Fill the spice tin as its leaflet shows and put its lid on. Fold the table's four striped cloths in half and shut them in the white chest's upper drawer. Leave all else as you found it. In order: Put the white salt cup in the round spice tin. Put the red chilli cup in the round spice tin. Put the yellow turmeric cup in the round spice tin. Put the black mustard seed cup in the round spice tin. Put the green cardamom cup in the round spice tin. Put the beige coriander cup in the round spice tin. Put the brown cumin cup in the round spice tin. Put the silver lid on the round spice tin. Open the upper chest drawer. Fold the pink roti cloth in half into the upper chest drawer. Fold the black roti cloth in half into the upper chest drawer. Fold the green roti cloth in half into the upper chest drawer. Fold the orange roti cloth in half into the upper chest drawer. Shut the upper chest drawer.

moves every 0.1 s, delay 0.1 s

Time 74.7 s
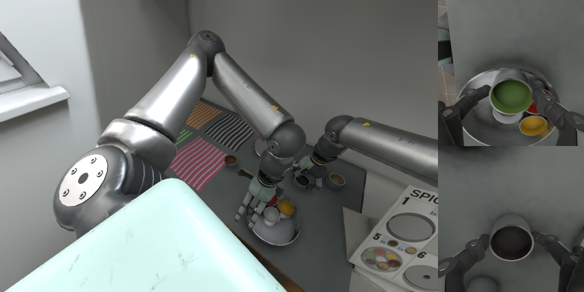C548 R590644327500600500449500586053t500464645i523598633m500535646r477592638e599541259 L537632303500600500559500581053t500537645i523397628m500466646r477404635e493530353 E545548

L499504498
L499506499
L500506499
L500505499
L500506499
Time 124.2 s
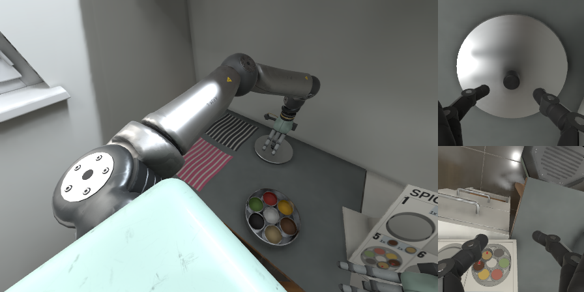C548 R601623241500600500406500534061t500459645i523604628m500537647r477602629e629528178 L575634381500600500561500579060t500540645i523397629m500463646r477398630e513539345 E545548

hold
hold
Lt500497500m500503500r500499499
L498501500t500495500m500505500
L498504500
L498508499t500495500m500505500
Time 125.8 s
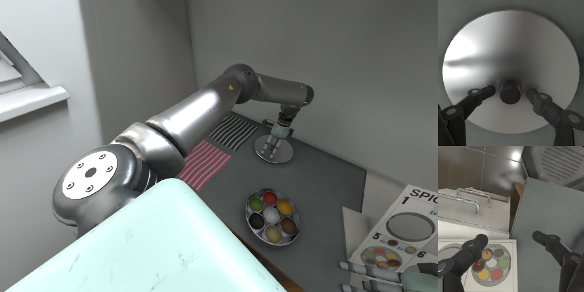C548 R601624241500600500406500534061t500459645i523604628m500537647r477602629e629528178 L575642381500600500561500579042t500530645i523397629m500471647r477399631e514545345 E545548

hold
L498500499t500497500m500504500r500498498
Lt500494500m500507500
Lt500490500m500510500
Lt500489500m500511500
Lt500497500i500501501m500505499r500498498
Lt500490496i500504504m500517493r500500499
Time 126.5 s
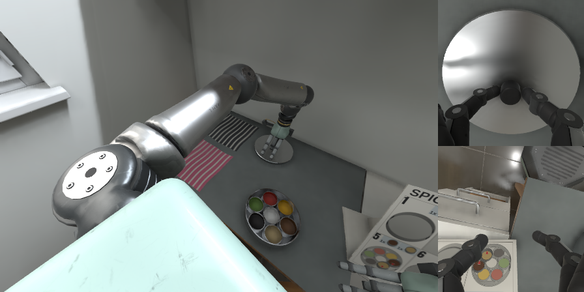C548 R601624241500600500406500534061t500459645i523604628m500537647r477602629e629528178 L575643381500600500561500579025t500521645i523397629m500479647r477400632e514545345 E545548

Lt500481491i500506505m500532484r500503502
Lt500473487i500506505m500539477r500505504
Li500506505r500505504
Lt500473487i500506505m500539477r500504503
Li500507505
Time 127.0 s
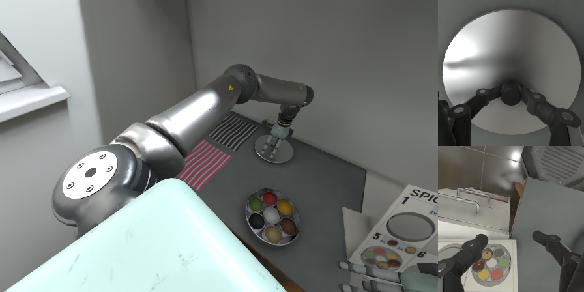C548 R601624241500600500406500534061t500459645i523604628m500537647r477602629e629528178 L575643381500600500561500579021t500520644i523404635m500482645r477408638e514545345 E545548

Li500506504r500502501
hold
Li500505503r500501501
Li500505503r500504502
hold
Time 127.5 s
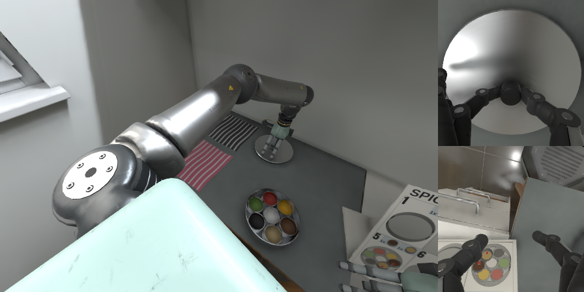C548 R601624241500600500406500534061t500459645i523604628m500537647r477602629e629528178 L575643381500600500561500579021t500520644i523413641m500482646r477411640e514545345 E545548

Li500504502r500503502
Lr500504502
hold
Li500503501r500502501
Lr500502501
Li500503501r500502501
Li500503501m500539478
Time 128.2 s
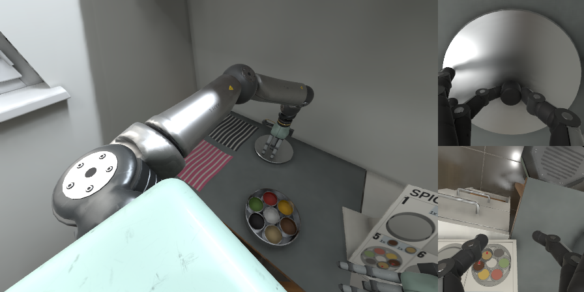C548 R601624241500600500406500534061t500459645i523604628m500537647r477602629e629528178 L575643381500600500561500579021t500520644i523421645m500482646r477419644e514545345 E545548

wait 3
L499497499
L499495499
L498491498
L497486498
L497481499
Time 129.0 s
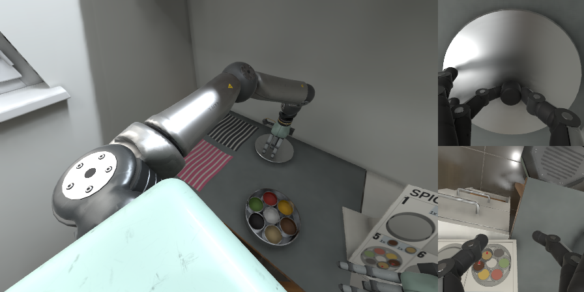C548 R601624241500600500406500534061t500459645i523604628m500537647r477602629e629528178 L575639381500600500561500579021t500520644i523422645m500482646r477419644e513543345 E545548

L497478499
L498476498
L497476497
L496479494
L492484488
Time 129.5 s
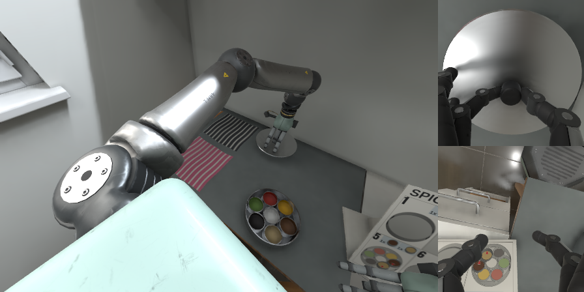C548 R601624241500600500406500534061t500459645i523604628m500537647r477602629e629528178 L574628380500600500561500579021t500520644i523422645m500482646r477419644e510535346 E545548

L488489480
L484495472
L481498467
L481498466
L482498467
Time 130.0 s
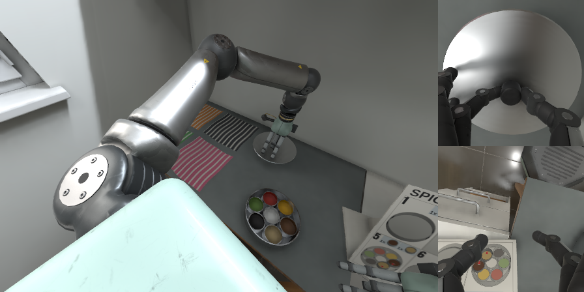C548 R601623241500600500406500534061t500459645i523604628m500537647r477602629e629528178 L567626365500600500561500579021t500520644i523422645m500482646r477419644e497530352 E545548

L482499467
L482500466
L481499465
L481499465e490498503
L482499466e494490499
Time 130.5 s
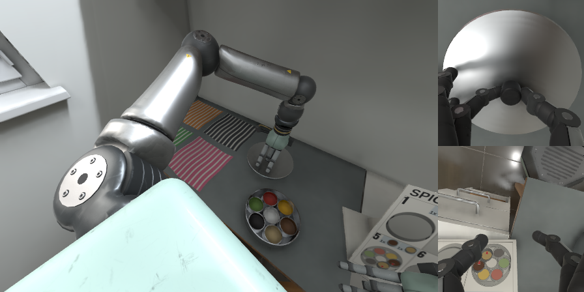C548 R601624241500600500406500534061t500459645i523604628m500537647r477602629e629528178 L557626346500600500561500579021t500520644i523422645m500482646r477419644e488530355 E545548

L481499466e496490498
L481499467e496494499
L482499467e496500501
L482499466e498502501
L481499466e501500499
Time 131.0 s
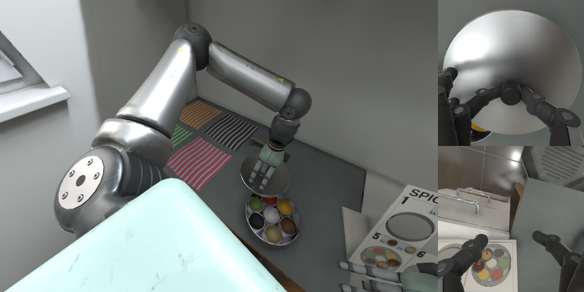C548 R601624241500600500406500534061t500459645i523604628m500537647r477602629e629528178 L548626328501600500561500579021t500520644i523422645m500482646r477419644e485527355 E545548

L482499467500501501500
L484499471
L487499476
L491499485
L496499493
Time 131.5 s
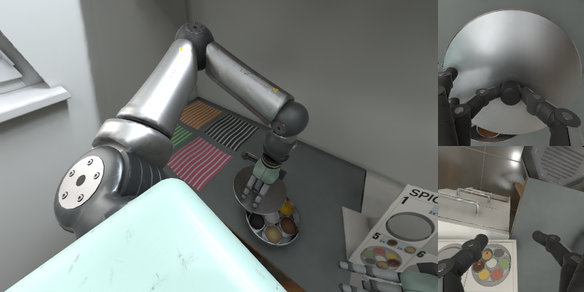C548 R601624241500600500406500534061t500459645i523604628m500537647r477602629e629528178 L541626314500600500562500579021t500520644i523422645m500482646r477419644e487526354 E545548

L498499498
hold
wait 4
L500500500
hold
hold
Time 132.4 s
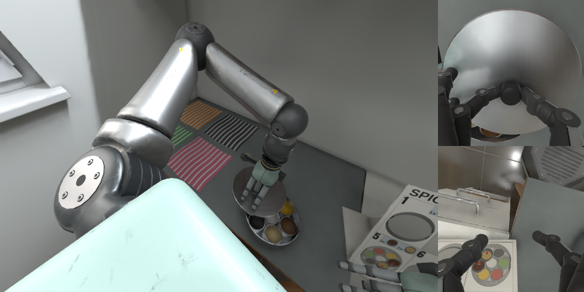C548 R601624241500600500406500534061t500459645i523604628m500537647r477602629e629528178 L541627314500600500562500579021t500520644i523422645m500482646r477419644e487527354 E545548

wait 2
R498499500500498500500 L500498498
R498500501502494500500 L501498496
R497501502503490500500 L502499493
R496501502504487501500 L503500490
R496501503504485501500 L504499489
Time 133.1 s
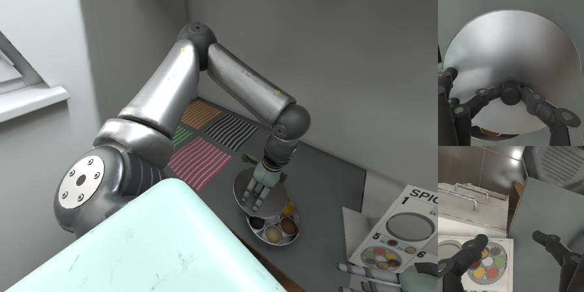C548 R600624242499600504402498521061t500459645i523604628m500537647r477602629e629529176 L542627311500600500562500579021t500520644i523422645m500482646r477419644e490527353 E545548

R496502503505483500500 L505499488
R496502503505482500500 L505499488
R496502503505483500500e499503492 L505499488
R495501503505483501500 L504499488
R495501504505483501500 L504500488
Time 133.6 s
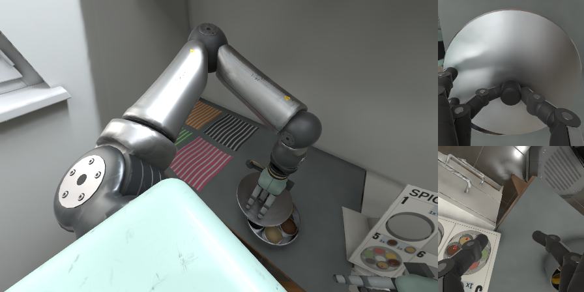C548 R598626244495599512401497488061t500459645i523604628m500537647r477602629e629532171 L545627305500600500562500579021t500520644i523422645m500482646r477419644e496527351 E545548

R496502504505483500500 L505500488
R496502504504483500500 L505499488
R496501503504483500500 L504499488
R496501504505483501500 L504499489e511498493
R495502504505483501500 L505499489e511498493
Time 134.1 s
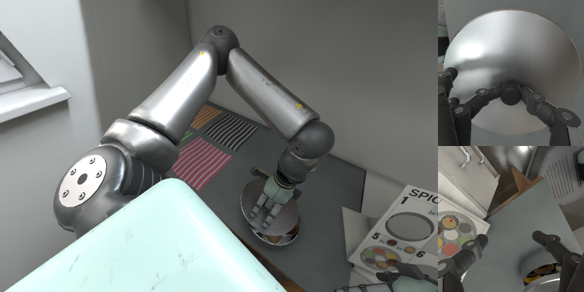C548 R597627247490598518409498460061t500459645i523604628m500537647r477602629e629536167 L548627299499600500562501579021t500520644i523422645m500482646r477419644e503527348 E545548

R496502503504485501500 L504500490e509500495
R496502504504487501500 L502501492
R496502504503488501500 L501502495
R495503504502490501500 L501502496
R495503504502491501500 L500502497
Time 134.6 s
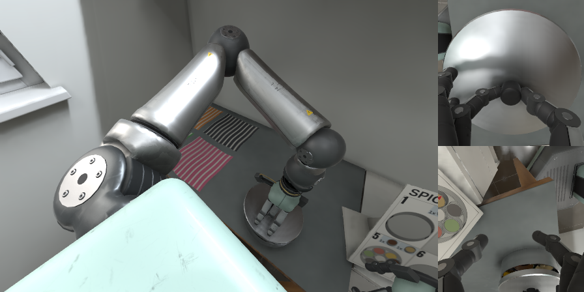C548 R594629249482596521423500436061t500459645i523604628m500537647r477602629e629538166 L550628295499600500562500579021t500520644i523422645m500482646r477419644e507527346 E545548

R496503504502492501500 L499502498
R497502504502492501500 L499502499
R497501503501494501500 L499502499
R497500502500496500500 L499501499
R498500501e501496504
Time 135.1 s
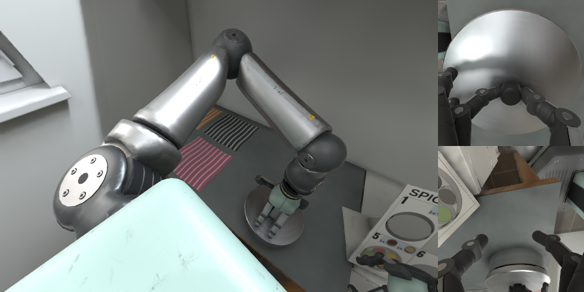C548 R593630251477595521432500427061t500459645i523604628m500537647r477602629e629539168 L550630294500600500562500579021t500520644i523422645m500482646r477419644e508528345 E545548

Re500496503
hold
hold
hold
L499500500
L499501500
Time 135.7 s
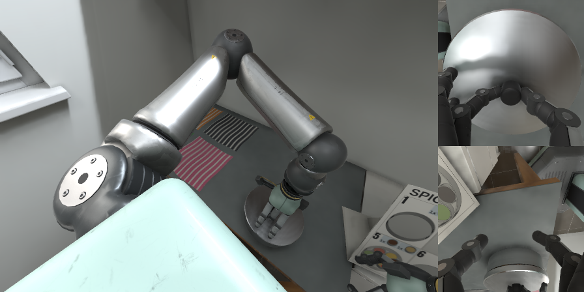C548 R593630251478595521432500427061t500459645i523604628m500537647r477602629e629537168 L551630294500600500562500579021t500520644i523422645m500482646r477419644e508528345 E545548

L499501500
L499501500
L498502500
L498502500
L499502500
